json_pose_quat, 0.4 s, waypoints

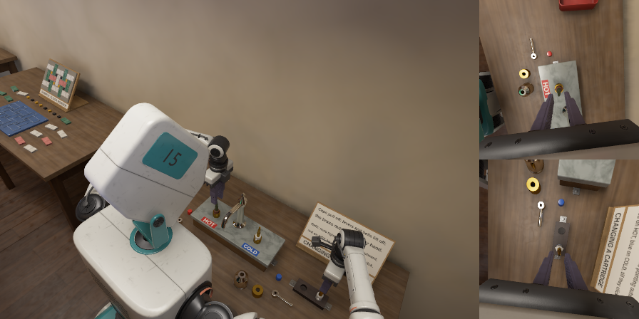R 441 -385 955, 1 0 -100, 100 7 1, 28. L 437 107 1018, 0 0 -100, 100 7 0, 28. Base. Camera -149 -398 1886, 62 44 -65, 63 -77 7
{"right": {"position": [0.441, -0.385, 0.955], "rotation": [0.002, 0.682, 0.731, 0.002], "gripper": 0.028}, "left": {"position": [0.437, 0.107, 1.018], "rotation": [0.001, 0.683, 0.730, 0.001], "gripper": 0.028}, "base": [0.000, 0.000, 0.000]}

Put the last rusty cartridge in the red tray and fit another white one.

{"right": {"position": [0.441, -0.385, 0.920], "rotation": [0.001, 0.682, 0.731, 0.001]}, "left": {"position": [0.436, 0.108, 0.984], "rotation": [0.000, 0.683, 0.730, 0.000]}}
